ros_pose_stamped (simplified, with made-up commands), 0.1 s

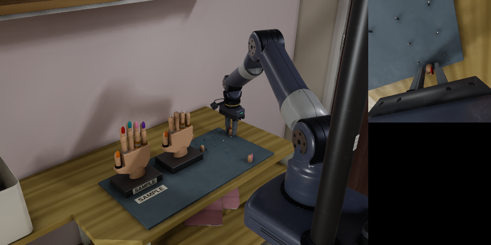R 591 -251 28, 0 0 -100, 100 -4 0, 28. Base. Camera -308 746 745, 69 -56 -45, -64 -77 -3
pose: {position: {x: 0.5911, y: -0.2511, z: 0.0282}, orientation: {x: -0.723, y: -0.691, z: 0.001, w: 0.000}}
gripper: {position: 0.0279}
base: {forward: 0.0000, left: 0.0000, turn_left: 0.000}

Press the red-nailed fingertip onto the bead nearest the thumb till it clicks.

pose: {position: {x: 0.5911, y: -0.2508, z: 0.0281}, orientation: {x: -0.723, y: -0.691, z: -0.001, w: -0.003}}
gripper: {position: 0.0000}
base: {forward: -0.0001, left: 0.0002, turn_left: 0.000}
